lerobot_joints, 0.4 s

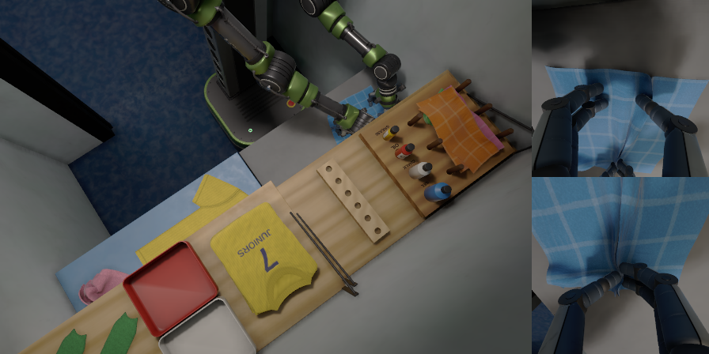R joints -33 35 38 27 -103 42, 481 99 -5, 0 0 -100, 99 -17 0, 0, tips 0 -7 141, 12 7 144, -12 8 144. L joints 10 -3 92 15 -53 155, 502 272 -2, -2 1 -100, 99 -17 -2, 41, tips 0 30 146, 12 -31 147, -12 -24 147. Torso joints 619. Base. Camera 700 -405 1376, -16 10 -98, 57 82 0
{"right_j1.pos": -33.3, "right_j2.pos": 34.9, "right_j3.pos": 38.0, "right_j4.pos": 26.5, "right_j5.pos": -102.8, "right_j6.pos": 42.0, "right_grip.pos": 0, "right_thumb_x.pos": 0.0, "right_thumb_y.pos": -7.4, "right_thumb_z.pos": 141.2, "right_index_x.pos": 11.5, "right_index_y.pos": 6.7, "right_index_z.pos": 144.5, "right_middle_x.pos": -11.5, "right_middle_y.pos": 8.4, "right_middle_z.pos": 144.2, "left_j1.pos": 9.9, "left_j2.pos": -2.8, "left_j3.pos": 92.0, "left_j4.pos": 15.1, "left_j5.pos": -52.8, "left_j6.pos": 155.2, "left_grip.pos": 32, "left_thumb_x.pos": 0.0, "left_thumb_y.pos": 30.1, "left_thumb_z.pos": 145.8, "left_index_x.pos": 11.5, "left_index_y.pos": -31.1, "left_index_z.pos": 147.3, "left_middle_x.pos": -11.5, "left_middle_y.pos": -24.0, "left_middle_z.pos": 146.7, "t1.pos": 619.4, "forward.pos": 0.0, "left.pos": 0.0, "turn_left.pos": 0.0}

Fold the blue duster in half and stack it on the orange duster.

{"right_j1.pos": -33.4, "right_j2.pos": 35.1, "right_j3.pos": 37.3, "right_j4.pos": 26.5, "right_j5.pos": -102.5, "right_j6.pos": 41.8, "right_grip.pos": 0, "right_thumb_x.pos": 0.0, "right_thumb_y.pos": 2.7, "right_thumb_z.pos": 136.4, "right_index_x.pos": 11.5, "right_index_y.pos": -4.9, "right_index_z.pos": 139.5, "right_middle_x.pos": -11.5, "right_middle_y.pos": -1.4, "right_middle_z.pos": 140.1, "left_j1.pos": 9.8, "left_j2.pos": -2.7, "left_j3.pos": 91.3, "left_j4.pos": 15.0, "left_j5.pos": -52.7, "left_j6.pos": 155.1, "left_grip.pos": 16, "left_thumb_x.pos": 0.0, "left_thumb_y.pos": 23.0, "left_thumb_z.pos": 146.0, "left_index_x.pos": 11.5, "left_index_y.pos": -29.4, "left_index_z.pos": 147.2, "left_middle_x.pos": -11.5, "left_middle_y.pos": -16.0, "left_middle_z.pos": 146.7, "t1.pos": 618.8, "forward.pos": 0.0, "left.pos": 0.0, "turn_left.pos": 0.0}
